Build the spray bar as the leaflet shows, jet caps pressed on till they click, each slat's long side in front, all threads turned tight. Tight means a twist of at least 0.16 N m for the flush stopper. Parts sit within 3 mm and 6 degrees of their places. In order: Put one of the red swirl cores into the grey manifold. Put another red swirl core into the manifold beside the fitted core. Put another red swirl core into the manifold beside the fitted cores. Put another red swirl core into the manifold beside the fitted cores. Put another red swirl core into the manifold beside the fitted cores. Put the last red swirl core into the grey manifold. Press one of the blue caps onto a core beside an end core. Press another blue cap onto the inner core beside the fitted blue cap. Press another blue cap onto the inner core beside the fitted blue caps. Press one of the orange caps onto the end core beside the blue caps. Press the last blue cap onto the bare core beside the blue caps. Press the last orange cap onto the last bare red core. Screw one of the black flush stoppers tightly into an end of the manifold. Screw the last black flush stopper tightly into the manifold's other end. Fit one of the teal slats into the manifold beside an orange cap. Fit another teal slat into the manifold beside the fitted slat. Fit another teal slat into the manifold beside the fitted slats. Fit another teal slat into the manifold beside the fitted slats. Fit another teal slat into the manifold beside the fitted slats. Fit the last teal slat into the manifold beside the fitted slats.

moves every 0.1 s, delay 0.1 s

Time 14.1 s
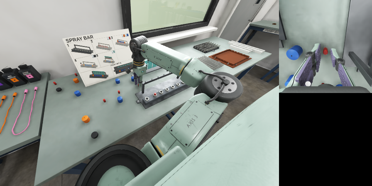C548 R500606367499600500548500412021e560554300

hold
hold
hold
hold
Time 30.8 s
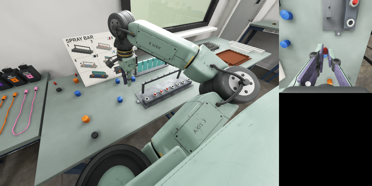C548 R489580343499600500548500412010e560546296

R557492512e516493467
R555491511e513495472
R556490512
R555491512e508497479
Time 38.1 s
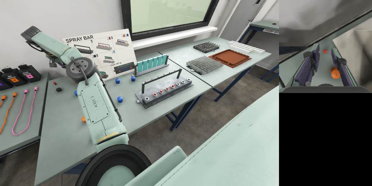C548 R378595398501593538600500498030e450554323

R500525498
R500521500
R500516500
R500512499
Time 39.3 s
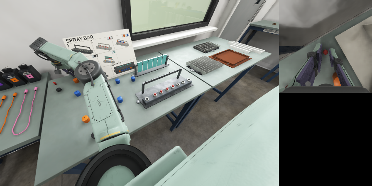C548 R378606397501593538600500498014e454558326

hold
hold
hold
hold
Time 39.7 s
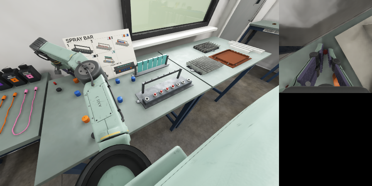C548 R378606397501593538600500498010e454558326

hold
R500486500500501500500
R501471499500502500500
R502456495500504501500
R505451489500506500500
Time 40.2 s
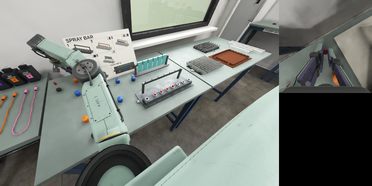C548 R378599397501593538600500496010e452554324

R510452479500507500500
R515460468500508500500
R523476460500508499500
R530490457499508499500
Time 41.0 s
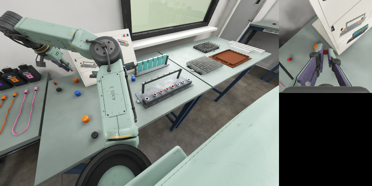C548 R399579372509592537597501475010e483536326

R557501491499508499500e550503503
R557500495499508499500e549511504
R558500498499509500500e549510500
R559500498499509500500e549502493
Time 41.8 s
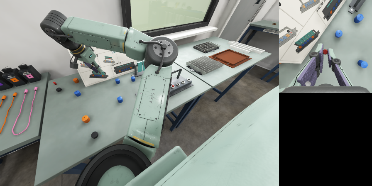C548 R444578367516593534589501455010e519538322

R558500497499508500500
R559499497500509500500
R558499498500509499500
R557499498499508499500e536499471
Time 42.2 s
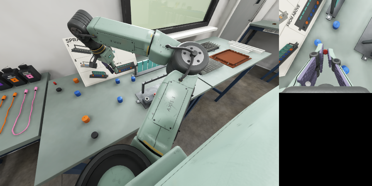C548 R467578366520593532584501445010e537539313

R558499497499508499500e535499468
R556499497500508500500e532502469
R556500497500508500500
R556499498500508500500
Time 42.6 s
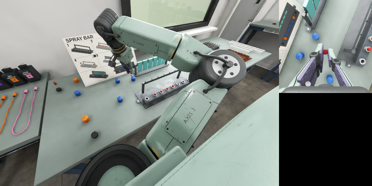C548 R491577365524593529577501436010e552539301

R557499498500508499500
R557499498500508499500
R557499497500508499500
R557499497500508500500
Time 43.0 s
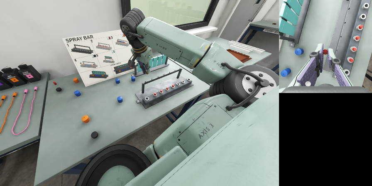C548 R515577364527593526569501428010e563542288

R557499497500508500500
R557500497500508500500
R557504497500508499500
R554510498500508499500
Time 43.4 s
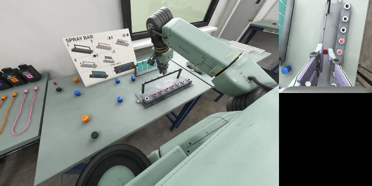C548 R538577362529593523560501420010e570545276

R550520498500508499500
R542529498500507500500
R528532498500506499500
R513527499
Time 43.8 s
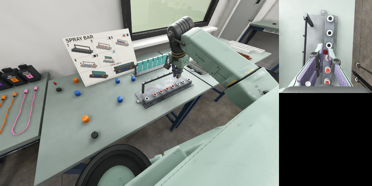C548 R559584361532593519551500414010e574551269

R503516500500502499500
hold
hold
hold
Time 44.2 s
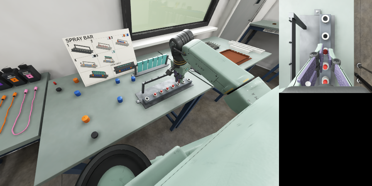C548 R563592361533593518548500412010e576554268

R500500500
hold
R499501499503499495500
R497503498506499490500
R497505498505500491500
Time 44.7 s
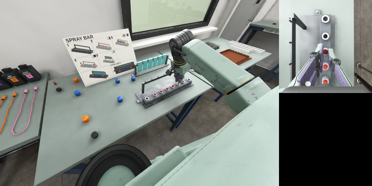C548 R562592361535592519548500412010e576554267

R499507500
R501508501
R500509500
R499507500
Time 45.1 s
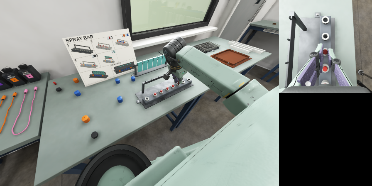C548 R562595360542588523548500412010e576554266

R500505500500500500512
hold
hold
hold
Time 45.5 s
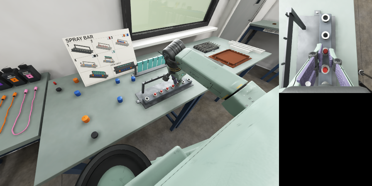C548 R562597360542588523548500412018e576555266

hold
hold
R499486500500500500508e499497502
R497472500500501501500
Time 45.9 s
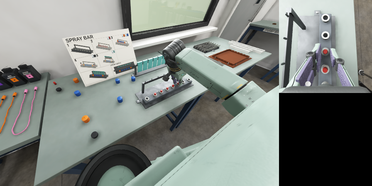C548 R562597360542588523548500412023e576555266

R489460500499504503500
R479458500497507505500
R465464500497508506500
R454475500497508506500
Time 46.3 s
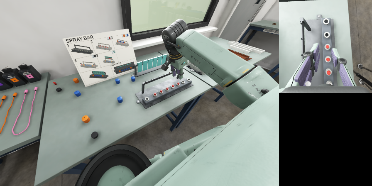C548 R556581360539590519542500409030e573548270

R446487501497508506500
R444496501497508506500
R444503501498508506500
R444505501498508507500
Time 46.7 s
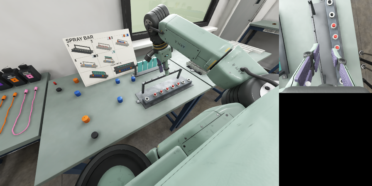C548 R531576361532594511530500405030e564541285

R444507500498508507500
R443506501498508507500
R442506501498507507500
R442506501499507507500
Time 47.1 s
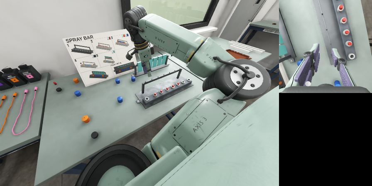C548 R510578361525597505521500402030e558541294

R444507501499508507500
R444506501499508507500
R444506501499508507500
R443506501500508507500
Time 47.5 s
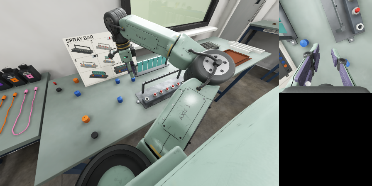C548 R483581362515599501508500400030e545540308

R444506501500508507500
R443506501500507508500
R444506501500507508500
R444506501501508507500
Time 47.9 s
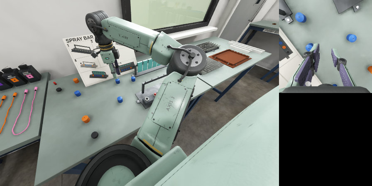C548 R463584362507600500498500400030e536541315

R444505501501508507500
R444506501501508507500
R444506501501508507500
R444506501502507507500
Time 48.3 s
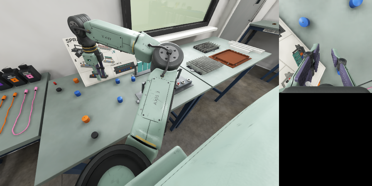C548 R440586363498600500487500401030e522542323

R443506501502507508500
R442506502502508508500
R443506503502508507500
R442506502502508507500
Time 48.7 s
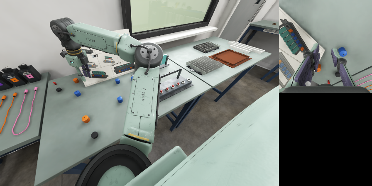C548 R416588364488599503476500403030e508544328

R444506503503508507500
R444505505503508507500
R444505506503508507500
R444506508503508507500
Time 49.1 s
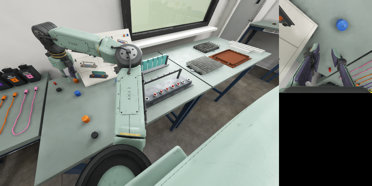C548 R392591365480598507465500406030e491546330

R444506510504508507500
R445506512504508507500
R447505514504507507500
R449505515504507506500
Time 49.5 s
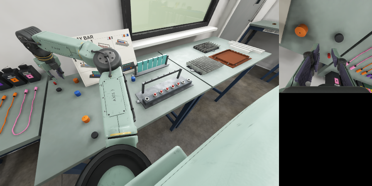C548 R370593369473595513455500411030e472549329

R457505514503506505500
R468504511503504503500
R483501508
hold
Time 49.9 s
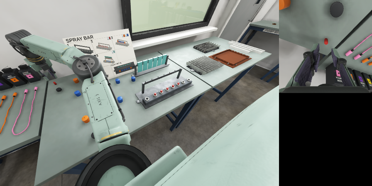C548 R353595373469593519448500414030e455553325

hold
hold
hold
hold
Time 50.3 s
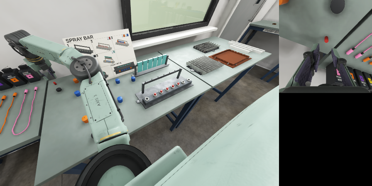C548 R353595374468593519448500414030e453553324

R500510499
R500520498
R500525498
R500522499
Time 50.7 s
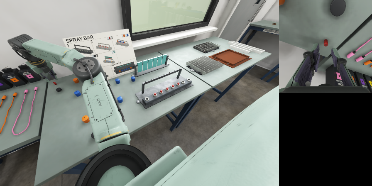C548 R353600373468593519448500414030e454555325

R500517500
R500511501
R500505500
hold
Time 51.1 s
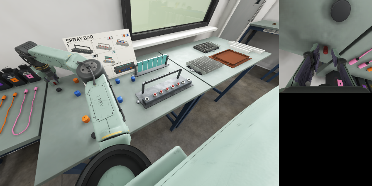C548 R353606373468593520448500414030e455558326

hold
R500500500500500500470
hold
hold
hold
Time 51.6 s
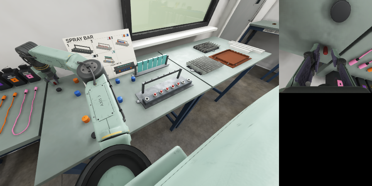C548 R353606373468593520448500414027e455558326

hold
hold
hold
hold
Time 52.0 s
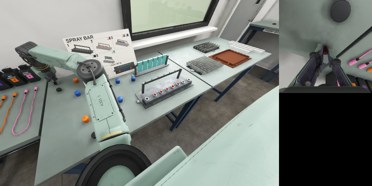C548 R353606373468593520448500414011e455558326

hold
hold
R502487500
R507474500500499500500
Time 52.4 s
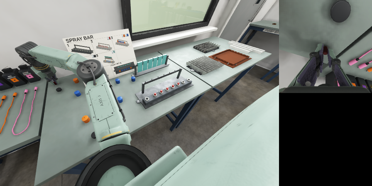C548 R353606373468593520448500414010e455558326

R523466498500496500500
R539472496500494500500
R551480496499493500500
R556488495499492500500
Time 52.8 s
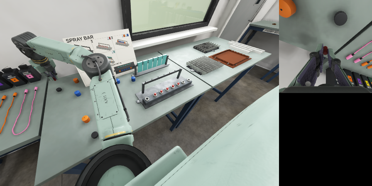C548 R361595372467593519452501412010e465552328

R559493496499492500500
R559495496499492499500
R559495497499492499500
R558495498499492499500
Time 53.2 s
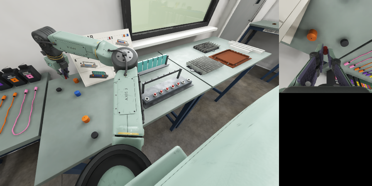C548 R385591370465592515462501408010e490549332

R559495499499492500500
R558495499499492500500
R558496499499493499500
R558495499499493499500
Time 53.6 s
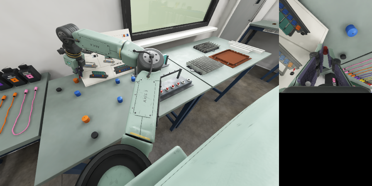C548 R408589370463592511472501404010e513549329

R559495500499492500500
R558495500499492500500
R559495500499492499500
R558495500500492499500
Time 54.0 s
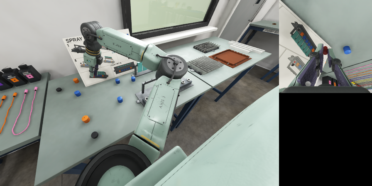C548 R435586369463593507484500401010e535553321

R559496500500492500500
R558495500499492500500
R558495500499492499500
R558495500499493499500
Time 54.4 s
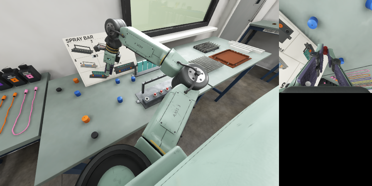C548 R456584369462592503494501400010e547557314

R559495500500493500500
R557495500500492500500
R557495500500492499500
R557495500499493499500
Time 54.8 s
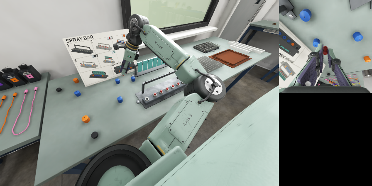C548 R480582369462593499504501400010e557560305

R558495500499493500500e515492479
R558495501500492500500e513482477
R558495500500492499500e510478477
R557495500500493499500e507478479
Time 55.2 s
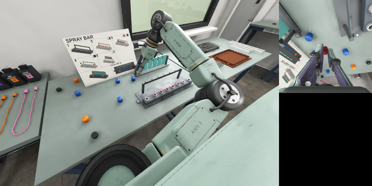C548 R504580368462592494515500401010e563558297

R557494500500493499500e505486484
R558494500500493500500e502487490
R557496500500493500500e500489494
R557495500500492499500e497491499
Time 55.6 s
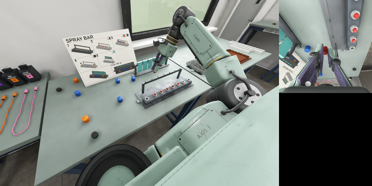C548 R528577368463593491525500403010e566551290

R558495500500492499500e495495504
R557498500500492499500e493493507
R556504501500493499500e489486509
R554511501500493499500e485484512
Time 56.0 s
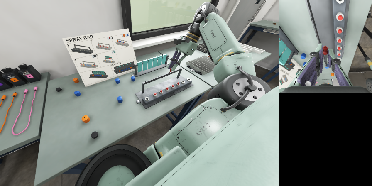C548 R552575368464592487536500407010e564548291

R548522500500493499500e490497513
R540533500500492499500e496512512
R525538501500494499500e502517506
R511532501500496499500
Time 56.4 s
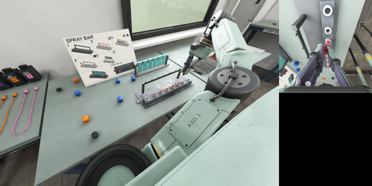C548 R572584367466592483545500411010e560547296

R502519501
hold
hold
R500500500
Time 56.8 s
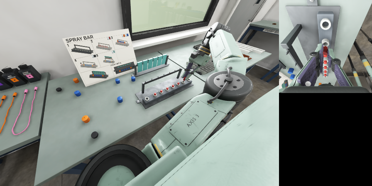C548 R575592368467593482548500412010e561551296

R500500500501500499500
R499502499503500495500
R498503499504500492500
R499502499504500494500
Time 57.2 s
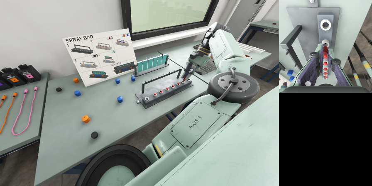C548 R575593367471594484548500412010e563550294

R500501500
R500504500
R500508500500500500500
R500510500
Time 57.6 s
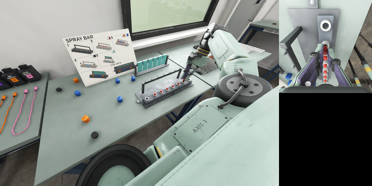C548 R574594367475596487548501412010e565548290

R500509500500500500512
R500506500
hold
hold
